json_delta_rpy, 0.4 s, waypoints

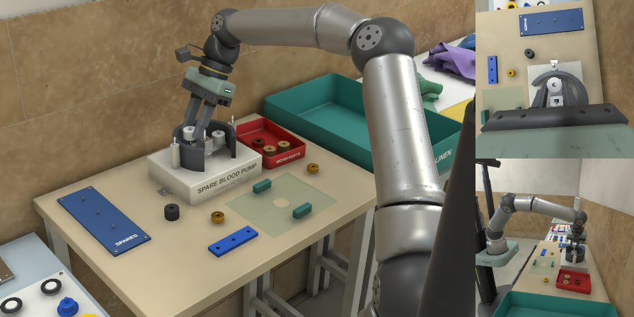R 634 -72 125, 0 44 -90, 100 -1 0, 27. Camera -239 576 710, 64 -57 -52, -66 -75 1

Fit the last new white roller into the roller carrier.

{"arm": {"position": {"x": 0.1, "y": 0.2, "z": -4.3}, "grip": 0.00}}
